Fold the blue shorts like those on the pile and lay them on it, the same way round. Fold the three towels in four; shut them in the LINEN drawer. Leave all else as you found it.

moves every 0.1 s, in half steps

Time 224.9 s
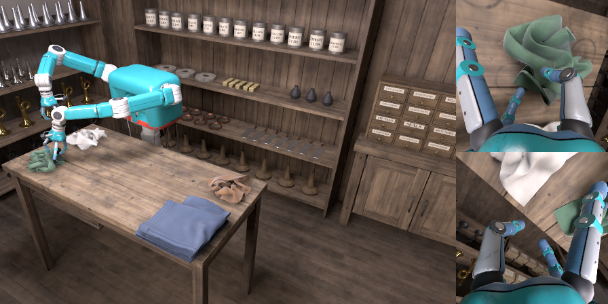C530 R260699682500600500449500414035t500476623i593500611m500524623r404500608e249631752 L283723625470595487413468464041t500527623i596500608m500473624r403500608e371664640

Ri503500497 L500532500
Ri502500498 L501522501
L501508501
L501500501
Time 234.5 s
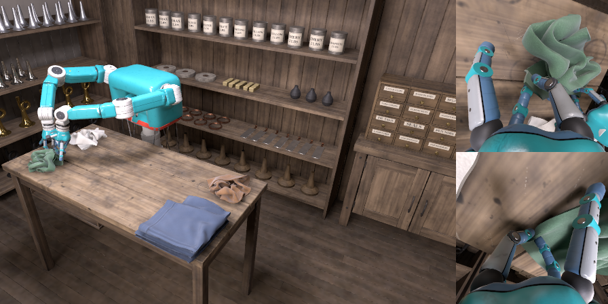C530 R264737656497600493456493411004t500497624i592500612m500515622r404500608e256655726 L292721623475596489414473458000t500508626i576500622m500495628r424500622e377662634

Rt500505497m500495498
Rt500514490i502500498m500480489r504500503
Rt500522482i499500501m500468478r505500504
Rt500524480i497500502m500466474r505500504
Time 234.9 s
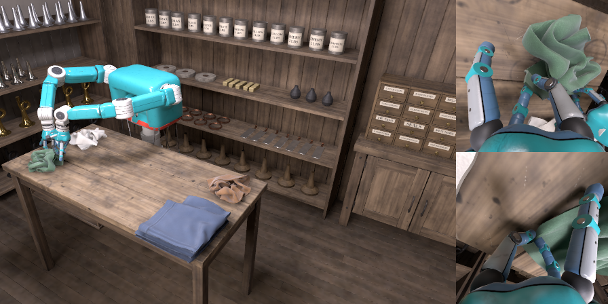C530 R264738656497600493456493411001t500499622i591500613m500513622r407500611e256655726 L292721623475596490414473458000t500508626i576500622m500495628r424500622e377662634

Ri496500503r505500504
Ri496500503r505500504
R501506504i494500504r505500504
Ri495500503r506500504
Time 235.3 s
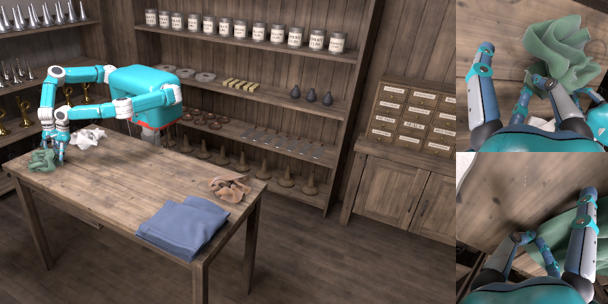C530 R264738656497600493456492411000t500500622i586500617m500513622r412500615e256655726 L292721623475596490414473458000t500508626i576500622m500495628r424500622e377662634

Ri497500502r506500504
Ri497500501r506500504
Ri497500502r506500503
Rr505500503
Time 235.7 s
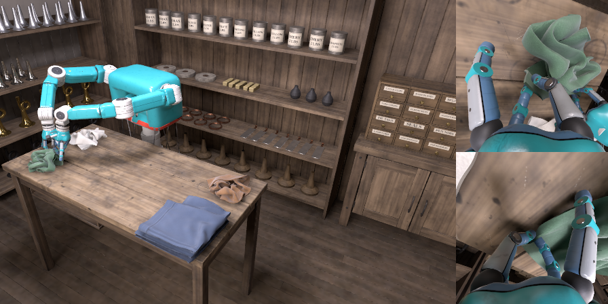C530 R264738656497600493456492411000t500500622i582500619m500513622r419500619e256655726 L292721623475596490414473458000t500508626i576500622m500495628r424500622e377662634

Ri496500502r504500502
Ri499500500r504500502
Rr503500501
Ri499500500
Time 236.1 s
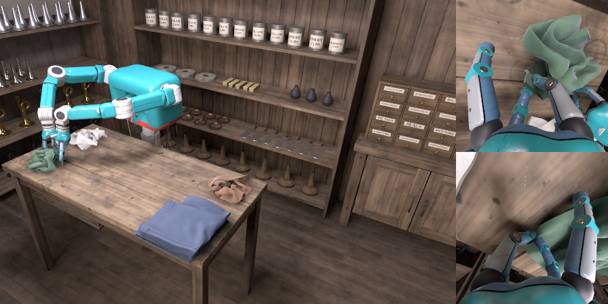C530 R264738656497600493456492411000t500500622i580500620m500513622r423500621e256655726 L292721623475596490414473458000t500508626i576500622m500495628r424500622e377662634

Ri497500501r502500501
Ri496500502
hold
hold
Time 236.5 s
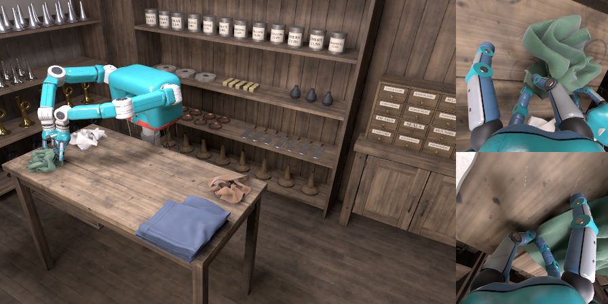C530 R264738656497600493456492411000t500500622i576500622m500513622r425500622e256655726 L292721623475596490414473458000t500508626i576500622m500495628r424500622e377662634

R501496504 L506490500497496500500
R503484503 L513480499497492500500
R503466500500502500500 L521470499499490499500
R506450497499502501500 L530462500500488500500
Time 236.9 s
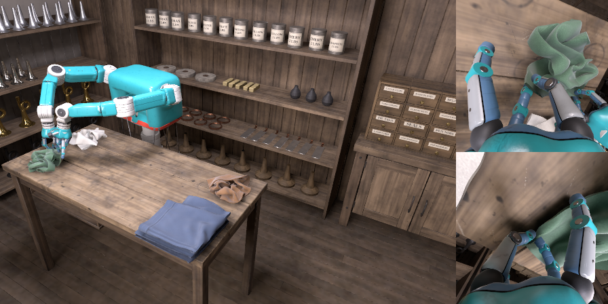C530 R264733656497600493455493411000t500500622i576500622m500513622r425500622e256653726 L295716622476596487416472453000t500508626i576500622m500495628r424500622e380659632

R511440498499502501500 L537456498500486500500
R516434496499502501500 L543452496499484499500
R520432495496502501500e508458503 L545452496499484499500
R523434495496502501500 L545454496500484500500
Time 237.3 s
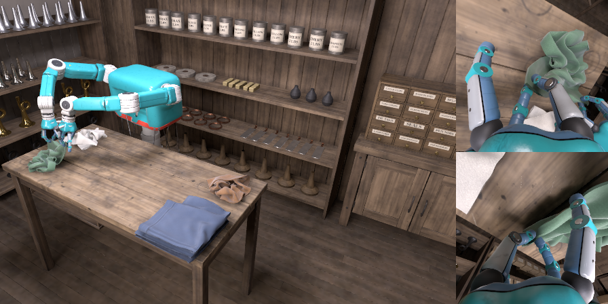C530 R267720655495600491454490412000t500500622i576500622m500513622r425500622e257645728 L304707621478596483422472444000t500508626i576500622m500495628r424500622e387652628

R527434494496502501500 L548454496500486500500
R529436492497502503500 L548456496500486500500
R529436492496502504500 L550456494500486500500
R530438494494500503500 L550454494500486500500
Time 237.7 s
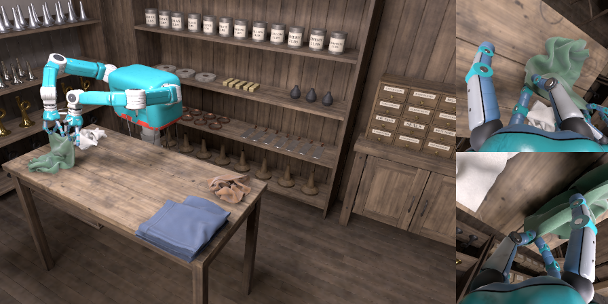C530 R273706653493599488453487413000t500500622i576500622m500513622r425500622e260638728 L314698620479596481428472436000t500508626i576500622m500495628r424500622e397646624

R529436492494500503500e517462503 L548454496500486500500
R527436494496502501500 L548456496500486500500
R530436494497502503500 L548456493500486500500
R529436492497502503500 L547456494500486500500
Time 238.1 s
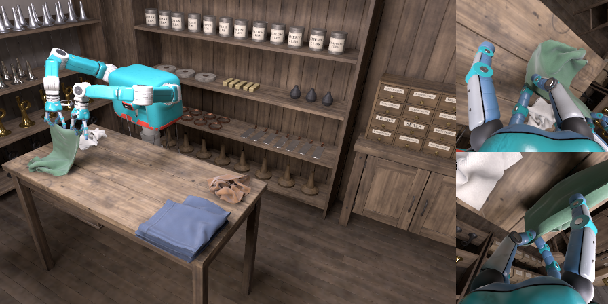C530 R279693652491599485453483414000t500500622i576500622m500513622r425500622e263630729 L325689618481596479436472429000t500508626i576500622m500495628r424500622e406640622

R527442494496502501500 L544460497501488499500
R523450495496502501500 L538464497500488500500
R514464498497500503500 L528472498500492500500
R510472499 L520482498500494500500e517482503
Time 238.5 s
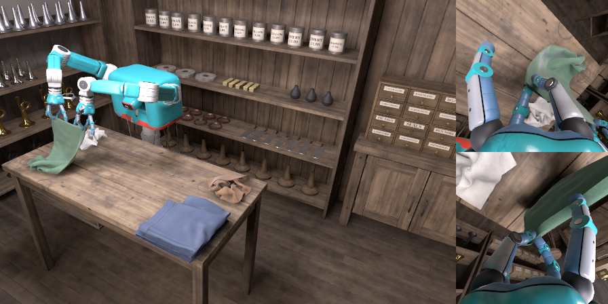C530 R284684650490598483452480414000t500500622i576500622m500513622r425500622e266626728 L332682618483596478441472424000t500508625i576500622m500495628r424500622e413636622

L511490498e508488503
R500494503
R499498501500502500500 L503498500
hold
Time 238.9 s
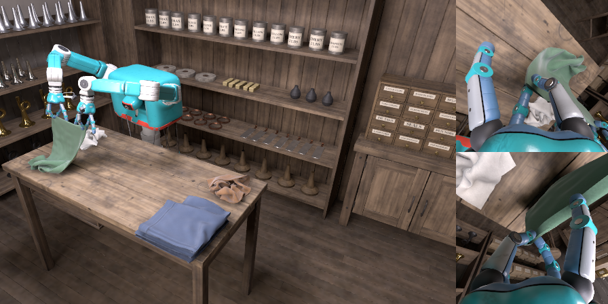C530 R284683650490598483452480415000t500500622i576500622m500513622r425500622e267625728 L332682617483596478442472424000t500508626i576500622m500495628r424500622e414635622

hold
hold
hold
hold
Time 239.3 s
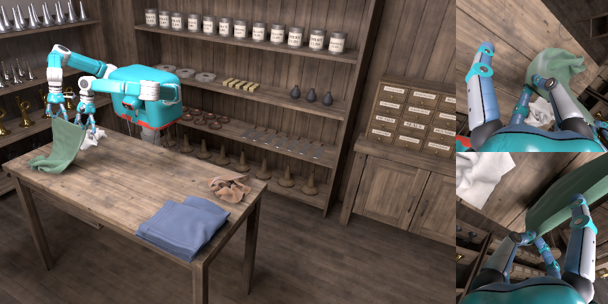C530 R284683650490598483452480415000t500500622i576500622m500513622r425500622e267625728 L332682617483596478442472424000t500508626i576500622m500495628r424500622e414634622

hold
hold
hold
hold
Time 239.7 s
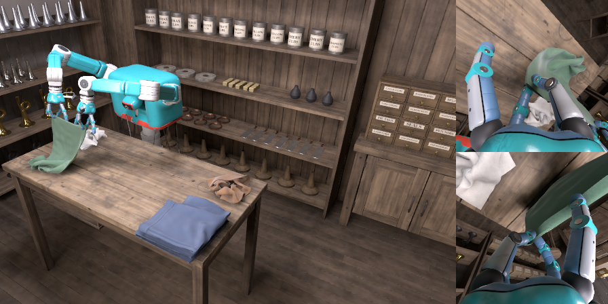C530 R284683650490598483452480415000t500500622i576500622m500513622r425500622e267625728 L332682617483596478442472424000t500508625i576500622m500495628r424500622e414634622

hold
hold
hold
hold
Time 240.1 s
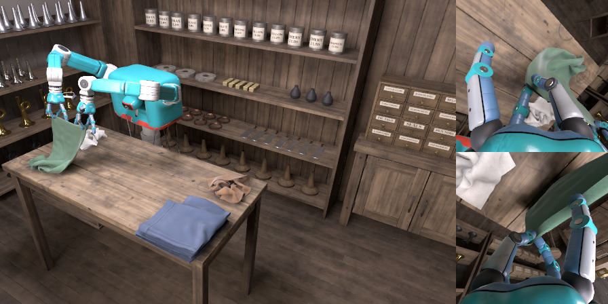C530 R284683650490598483452480415000t500500622i576500622m500513622r425500622e267625728 L332682617483596478442472424000t500508625i576500622m500495628r424500622e414634622

R498490504e490506501 L503490500e499502499
R498476504e480512499 L503476500e499494496
R497462503499500501500e477510496 L503460500e497482497
R497450503e482504495 L501448501e497474500
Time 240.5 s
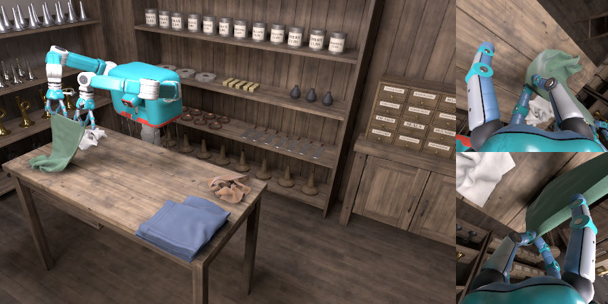C530 R284676650490598482452479415000t500500622i576500622m500513622r425500622e264626728 L333675618483596478442472424000t500508625i576500622m500495628r424500622e414632622

R498446504e487500493 L503448500e497472500
R499454501e492494494 L501454499e497470500
R499460501e495490494 L501458499e497470500
R497462503e495488494 L500460500e497470500
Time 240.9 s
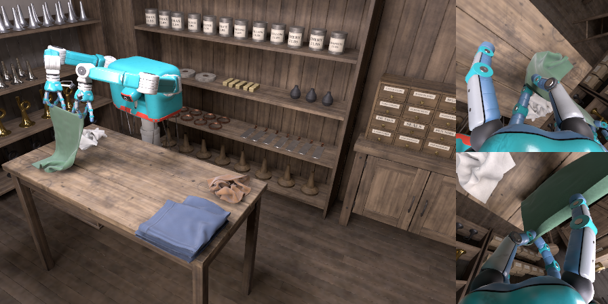C530 R284666650490598482452479415000t500500622i576500622m500513622r425500622e263624727 L333665617483596478442472424000t500508626i576500622m500495628r424500622e413626622

R497460503e495490494 L501460501e497470500
R497460503e496492493 L503460500e497470500
R499462501e497498491 L501462499e499474499
R499474501e496504493 L501474499e497480497
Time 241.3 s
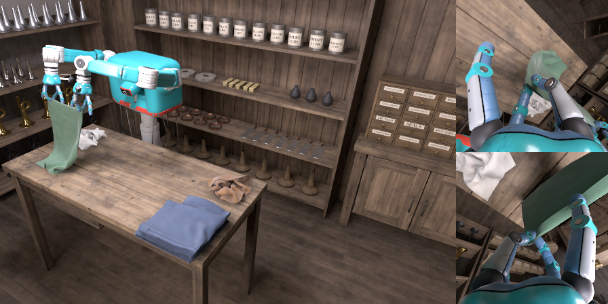C530 R284658650490598482452479415000t500500622i576500622m500513622r425500622e262622725 L333657617483596478442472424000t500508626i576500622m500495628r424500622e413619622

Re496514493 Le497494497
hold
hold
hold
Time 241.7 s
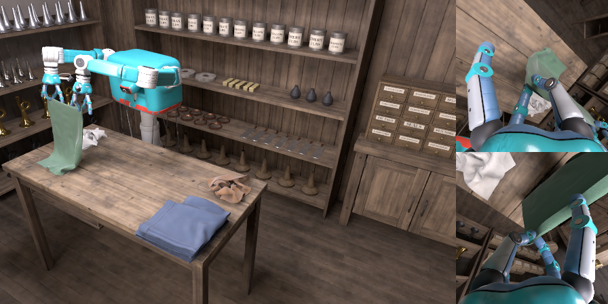C530 R284658650490598482452480415000t500500622i576500622m500513622r425500622e262624724 L333657617483596478442472424000t500508625i576500622m500495628r424500622e413618622

L501494501
hold
hold
hold
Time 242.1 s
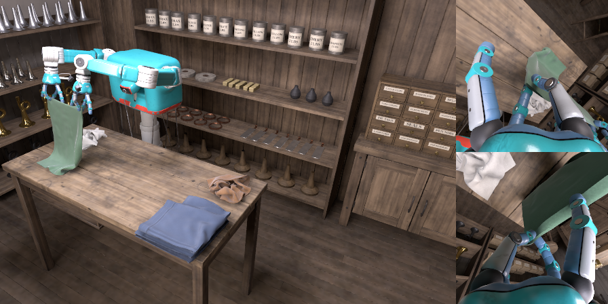C530 R284658650490598482452480415000t500500622i576500622m500513622r425500622e262624724 L332657617483596478442472424000t500508625i576500622m500495628r424500622e413618622

hold
hold
R506490503 L510492502
R514484503 L518486502499498499500
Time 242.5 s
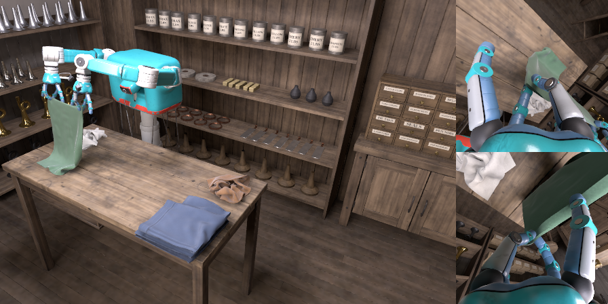C530 R285657650490598482452480415000t500500622i576500622m500513622r425500622e262624724 L333656618483596478442472424000t500508625i576500622m500495628r424500622e414618622

R525474504499500501500 L530476505499496499500
R534468504497500503500 L539468507500494500500
R544460506496502504500 L548460507499494501500
R551456504494502503500 L554456507499494501500
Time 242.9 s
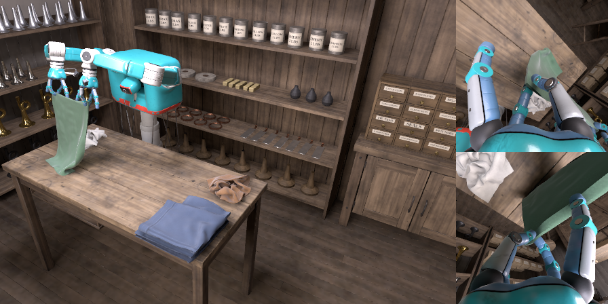C530 R293650651488597480452477415000t500500622i576500622m500513622r425500622e265620722 L342649619483596476445471422000t500508626i576500622m500495628r424500622e420615621

R551454504494500503500 L555454509499492501500
R551454504 L553454510499492499500
R552454503497500503500 L553456510499494499500
R552454503494502503500e530452494 L555456509499494501500
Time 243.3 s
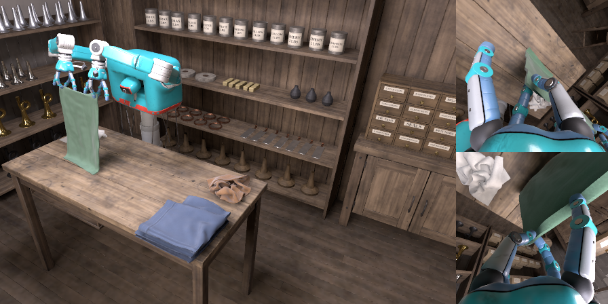C530 R304641651487596477453473416000t500500622i576500622m500513622r425500622e270614719 L353640620484595474449470420000t500508626i576500622m500495628r424500622e429610622

R552454506494502503500e531450495 L555454509499494501500
R551454507494500503500e533462491 L555454512500494500500
R551454507e536468491 L553456513500494500500
R551454507499500501500e537460498 L552456514
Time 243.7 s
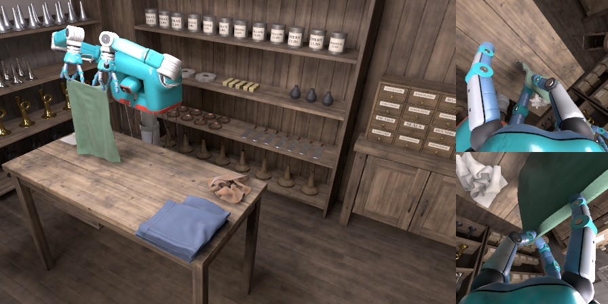C530 R315632652485595474453470417000t500500622i576500622m500513622r425500622e277605718 L365631622485595473452469418000t500508626i576500622m500495628r424500622e439606624

R551454513497500503500e537454504 L552456517497498500500e543474520
R552454517e534460504 L552454520e547470524
R552454520497500500500e534468501 L550454521
R552456517e535470500 L550456519499500501500
